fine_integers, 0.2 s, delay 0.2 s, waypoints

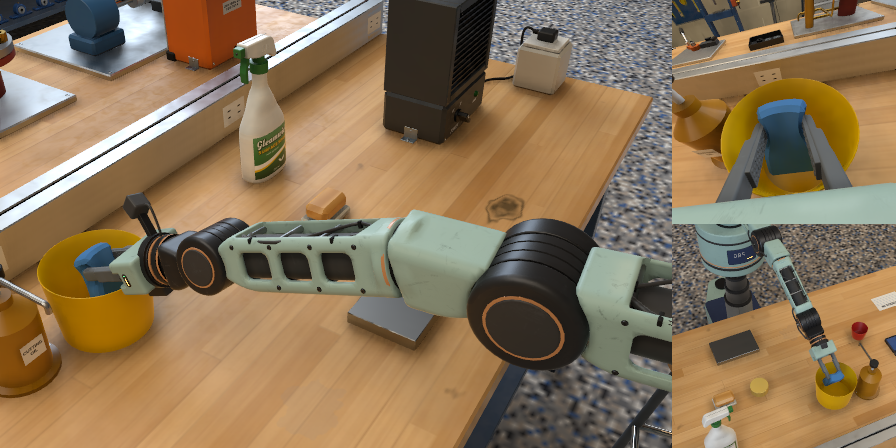R 1008 52 109, 91 5 -42, 5 -100 0, 37. Camera 344 539 740, 41 -69 -59, -85 -52 1
100812,5194,10923,-26197,-663,-16726,3707

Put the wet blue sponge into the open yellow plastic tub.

100812,5136,10891,-26200,-654,-16725,6601
